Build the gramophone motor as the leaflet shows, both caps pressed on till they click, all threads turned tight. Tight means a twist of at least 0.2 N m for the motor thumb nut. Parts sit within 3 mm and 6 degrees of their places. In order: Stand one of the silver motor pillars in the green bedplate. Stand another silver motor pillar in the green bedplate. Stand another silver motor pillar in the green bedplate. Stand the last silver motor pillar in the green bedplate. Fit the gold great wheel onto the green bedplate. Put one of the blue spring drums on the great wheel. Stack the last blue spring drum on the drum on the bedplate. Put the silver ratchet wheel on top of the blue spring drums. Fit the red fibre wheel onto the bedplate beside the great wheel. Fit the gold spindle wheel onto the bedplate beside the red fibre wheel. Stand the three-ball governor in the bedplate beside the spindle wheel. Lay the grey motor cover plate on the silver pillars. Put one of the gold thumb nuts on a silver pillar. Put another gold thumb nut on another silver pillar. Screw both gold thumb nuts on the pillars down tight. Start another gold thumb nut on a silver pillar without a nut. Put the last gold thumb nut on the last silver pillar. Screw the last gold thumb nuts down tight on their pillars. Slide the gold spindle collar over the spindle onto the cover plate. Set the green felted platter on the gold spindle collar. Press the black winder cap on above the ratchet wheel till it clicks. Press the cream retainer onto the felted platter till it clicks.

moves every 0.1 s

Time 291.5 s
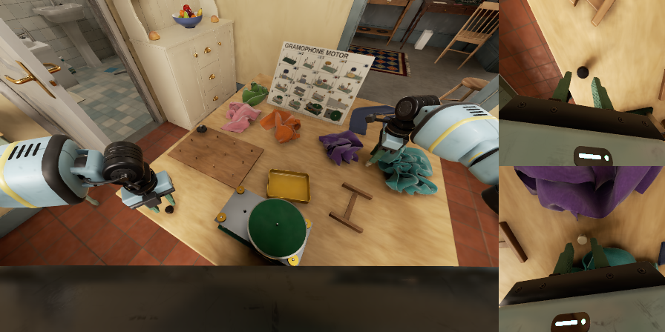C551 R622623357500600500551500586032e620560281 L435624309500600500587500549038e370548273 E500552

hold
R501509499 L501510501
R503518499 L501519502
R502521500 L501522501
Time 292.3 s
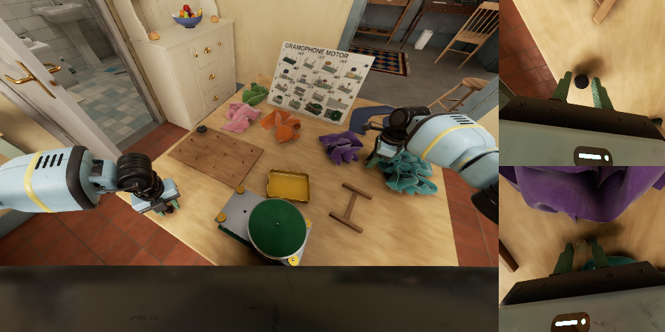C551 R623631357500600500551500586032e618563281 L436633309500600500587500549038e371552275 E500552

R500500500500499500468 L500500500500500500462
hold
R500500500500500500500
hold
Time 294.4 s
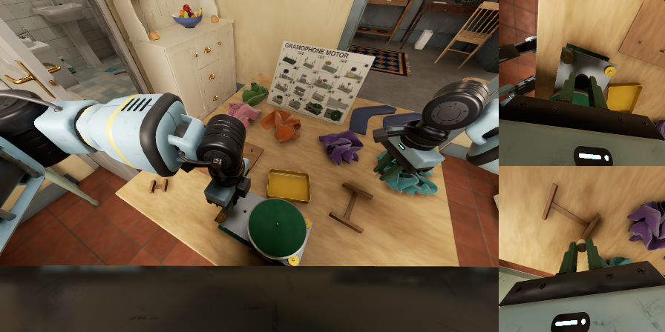C551 R594596318500600501486499599018e639549256 L493602301499600500541500591024e416542305 E500552

R496497495 L519511498500494499500
L507510499
hold
L500500500
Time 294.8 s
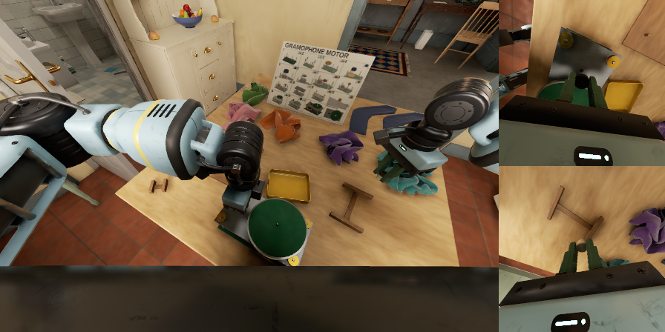C551 R593595317500600500483500599018e639549256 L498605300500600500536500593024e421544306 E500552

hold
hold
hold
R500501500
hold
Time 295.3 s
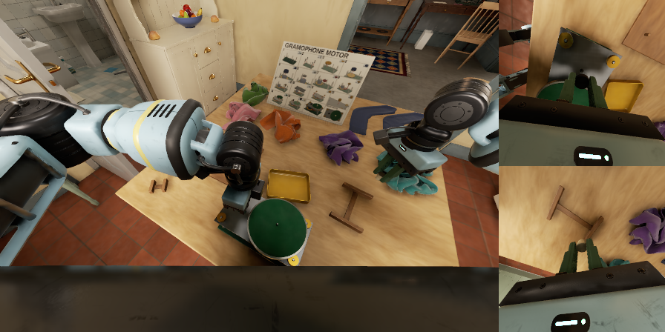C551 R593595317500600500483500599018e639549256 L498605300500600500536500593024e421544306 E500552

hold
hold
L500509500
L501516500
L501515500
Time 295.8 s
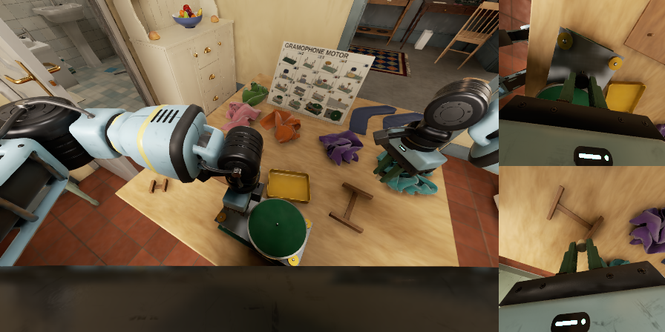C551 R593595317500600500483500599018e639549256 L498608300500600500536500593024e421546306 E500552

L501511500
L500508500
L500507500
L500507500
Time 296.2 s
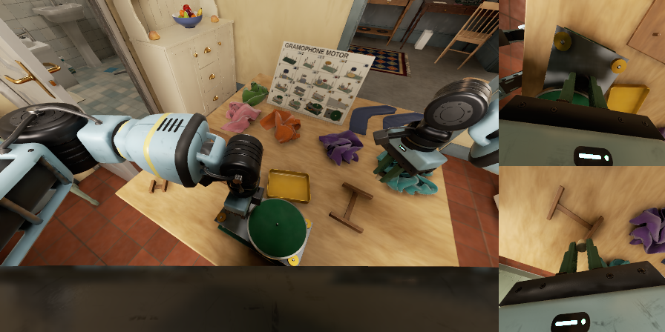C551 R593595317500600500483500599018e639549256 L498613300500600500536500593024e422548306 E500552

L500507500
L500507500
L500509500
hold
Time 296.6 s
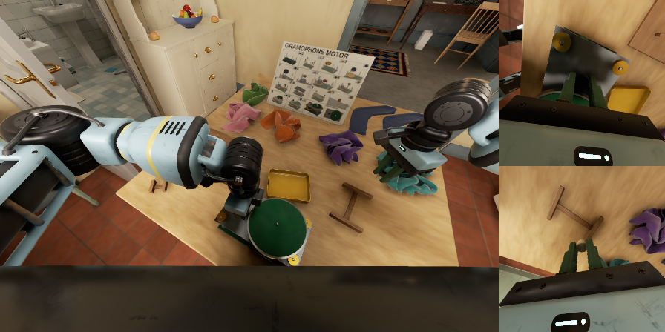C551 R593595317500600500483500599018e639549257 L498614301500600500536500593024e422549306 E500552

L500509500
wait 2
L500503500
L500499500
L500497500
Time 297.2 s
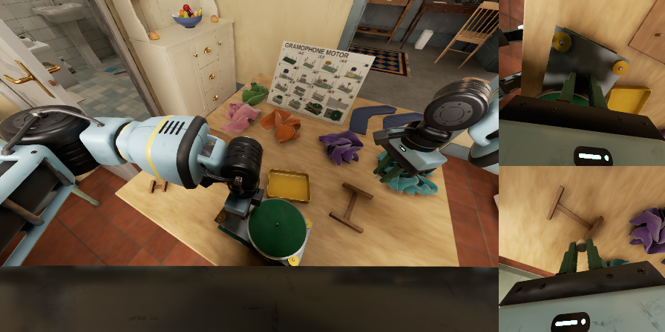C551 R593595317500600500483500599018e639549256 L498614300500600500536500593024e421549306 E500552

hold
hold
R500500500
L500497500500500500513
hold
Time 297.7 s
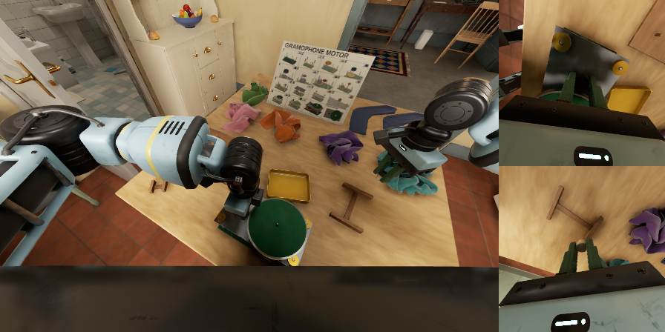C551 R593595317500600500483500599018e639549256 L498614300500600500536500593024e421549306 E500552

hold
hold
hold
hold
R497488499 L499488500
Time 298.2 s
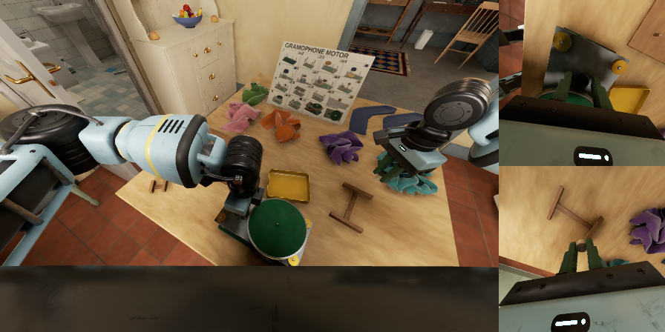C551 R593595317500600500483500599018e639549256 L498613300500600500536500593037e422549306 E500552

R491478496 L496475501
R476482490500496500500 L482471504e482479496
R460492484500491500500 L467474506
R452500482500489500500 L456482509
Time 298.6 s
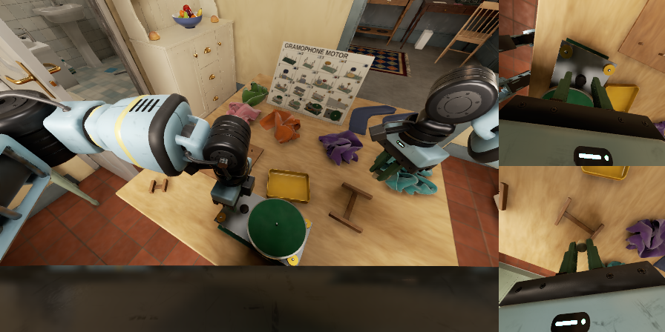C551 R583589314500600500477500597018e636548261 L490602302500600500536500593037e413542304 E500552

R450505481500489500500 L450492511
R451507480499490501500e481505527 L448497512
R451507480499490501500e479504529 L448497512
R451507480500490500500 L448496511
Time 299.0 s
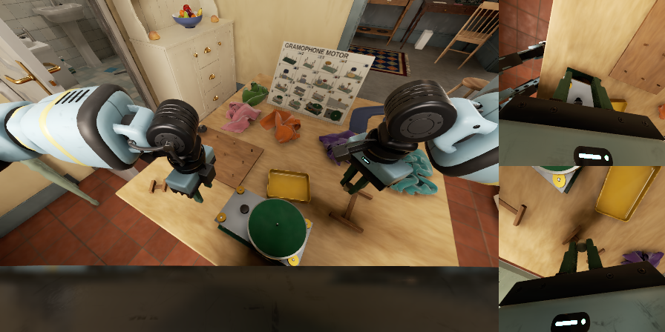C551 R561591305500600500462500593018e629551272 L468599307501600500536500593037e392540294 E500552

R451507480500490500500 L448496511
R451507481500490501500 L448496511e463496467
R451508481500490501500 L448497511e468496467
R451507480500490500500e457500532 L449496511
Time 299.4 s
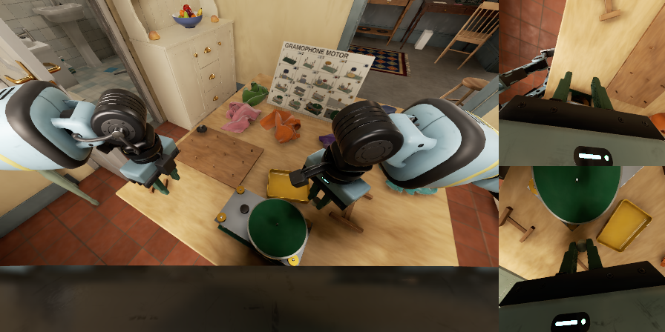C551 R539595297500600500448500586018e614554287 L446598313501600500536500593037e375540281 E500552

R452507481500490500500e456494530 L449497511
R456506483500491500500e458496524 L448496512
R464505486500493501500e463501517 L449496512
R479504491500496501500 L454497510
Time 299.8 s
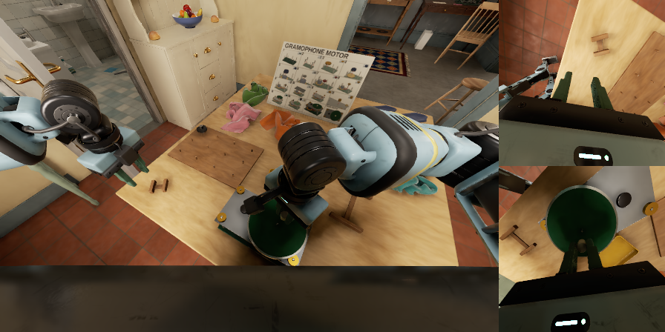C551 R520597290500600500438500578018e596553298 L423596318501600500536500593037e366540267 E500552

L462497508
L478497505
hold
hold
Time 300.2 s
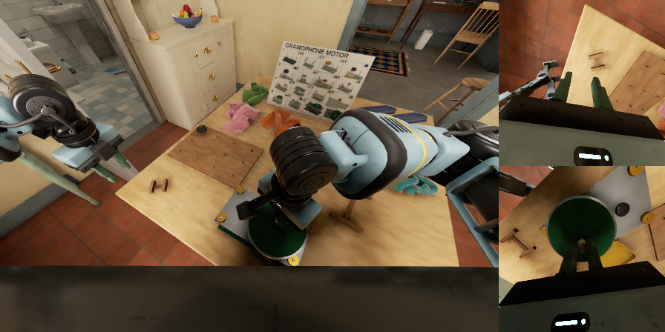C551 R518597289500600500437500577018e594553299 L413595321500600500536500593037e362540262 E500552

hold
hold
hold
R500507500
R500515500
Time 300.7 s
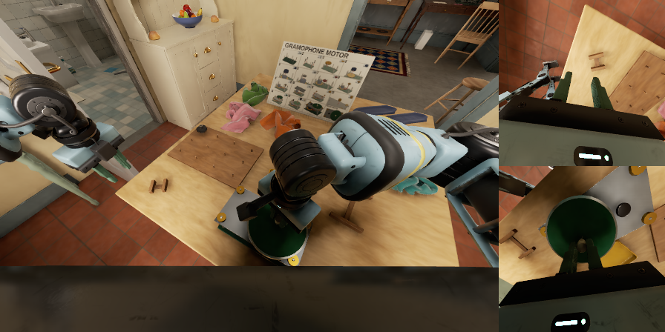C551 R518600289500600500437500577018e594554298 L413595321500600500536500593037e363540262 E500552

R500515500
R500510500
R499507499
R500507499
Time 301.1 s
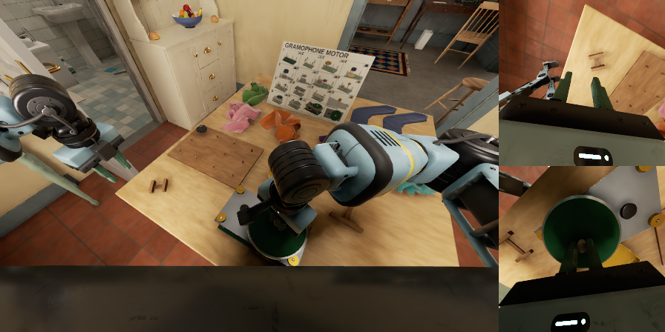C551 R518604289500600500437500578018e594557298 L413595321500600500536500593037e362540262 E500552

R499507500
R499507500
R499508500
R499510500
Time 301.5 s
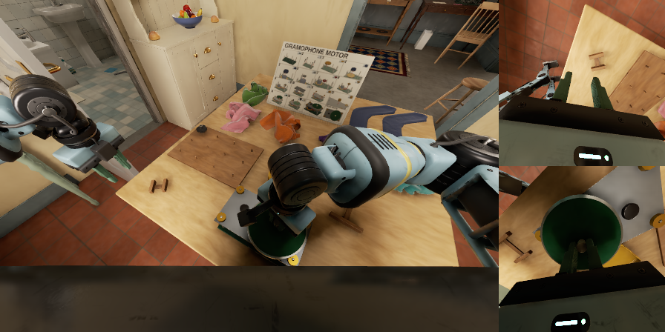C551 R518605289500600501437500577018e594558298 L413595321500600500536500593037e362540262 E500552

R499510500
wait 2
R499504500
R500499500
R500497500
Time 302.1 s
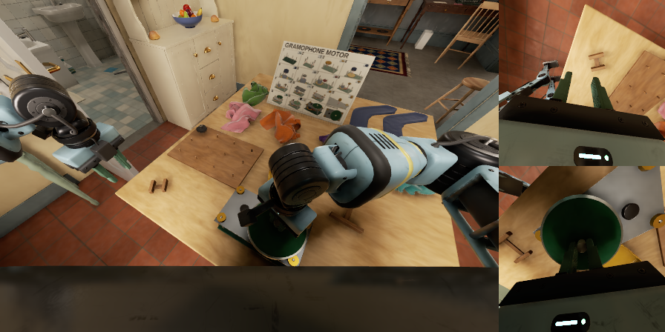C551 R519605288500600500437500577018e595558297 L413595320500600500536500593037e363540262 E500552

hold
hold
hold
R499497500500500500513
hold
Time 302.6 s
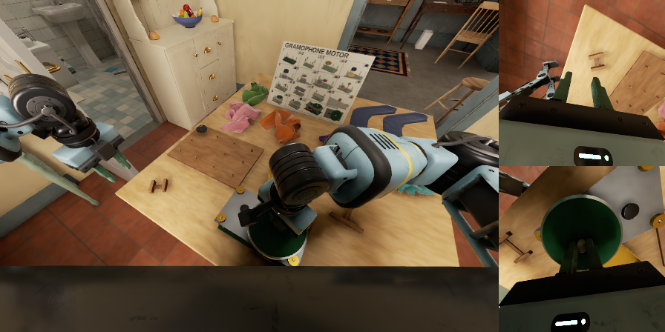C551 R518605289499600500437499577022e595558297 L413595321500600500536500593037e362540262 E500552

hold
hold
hold
hold
R502487500
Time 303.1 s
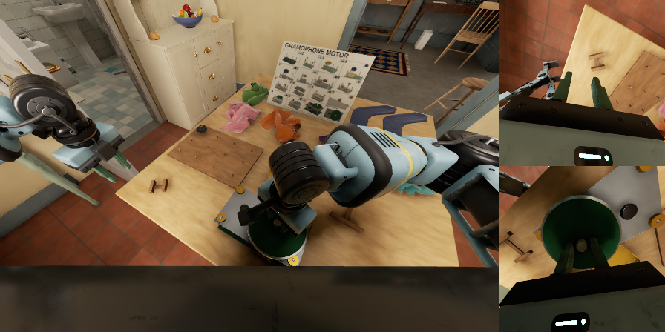C551 R518604289500600500437500577031e595558298 L413595321500600500536500593037e363540262 E500552

R505475502
R519473508
R535479514
R546489518
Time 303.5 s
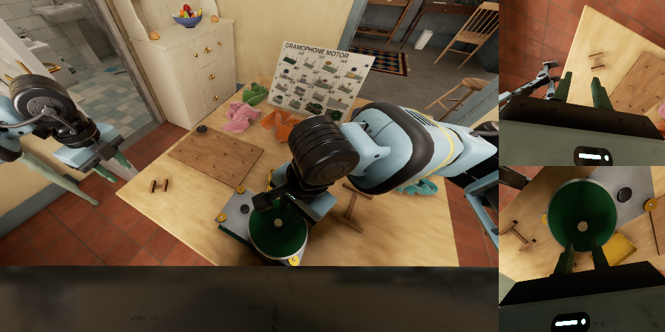C551 R527594292499600500437499577031e603552295 L413595321500600500536500593037e363540262 E500552

R550498519
R550502520
R550502520499500499500
R550502520e535494466
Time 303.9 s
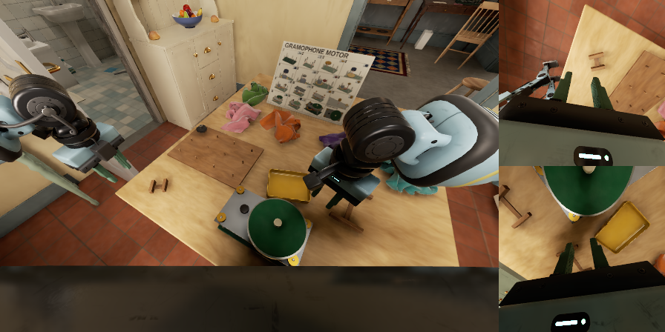C551 R549594300500600500437500577031e622551280 L413595321500600500536500593037e363540262 E500552

R550502521e531493466
R550502521e527495467
R550502520
R551502520
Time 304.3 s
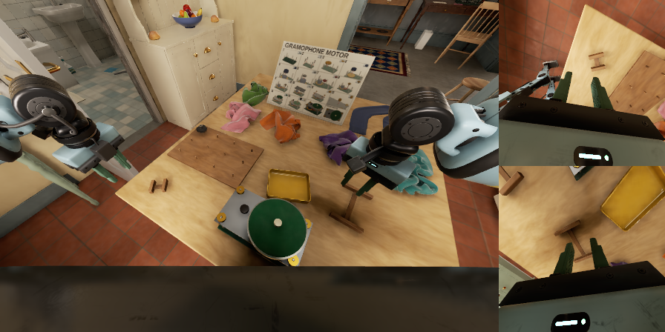C551 R571594309500600499437500577031e634548265 L413595320500600500536500593037e362540262 E500552

R550501520
R545502518
R537502515
R522501509
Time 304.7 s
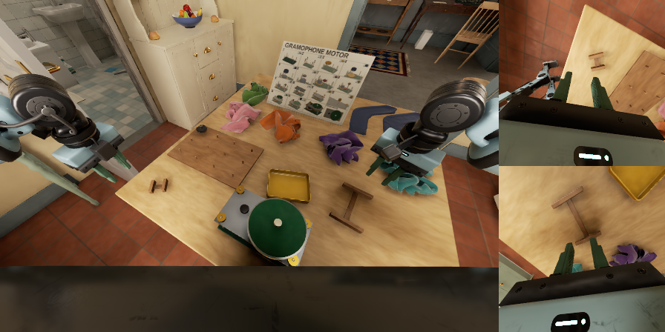C551 R591595316500600500437500577031e639547257 L413595321500600500536500593037e362540262 E500552

hold
hold
hold
hold
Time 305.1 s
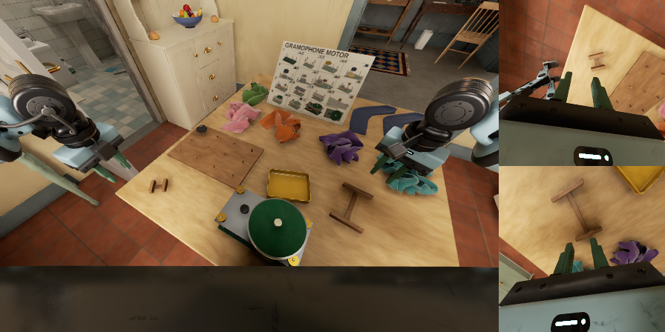C551 R593595317500600500437500577031e639547256 L413595321500600500536500593037e363540262 E500552

hold
hold
hold
hold
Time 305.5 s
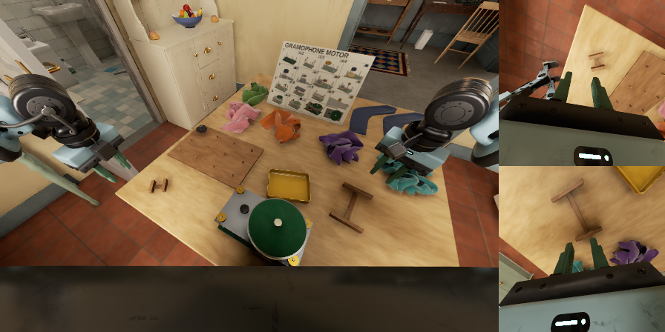C551 R593595317500600500437500577031e639547256 L413595320500600500536500593037e363540262 E500552

hold
hold
hold
hold
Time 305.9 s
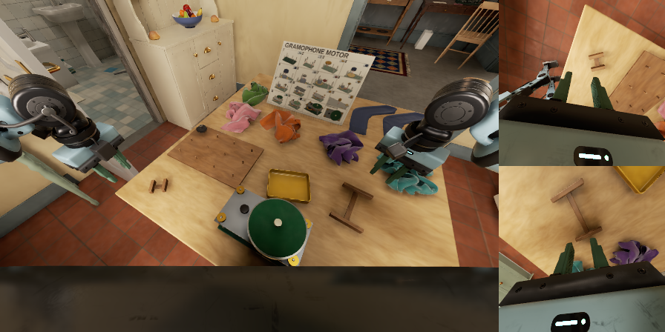C551 R593595317500600500437500577031e639547256 L413595321500600500536500593037e363540262 E500552

done
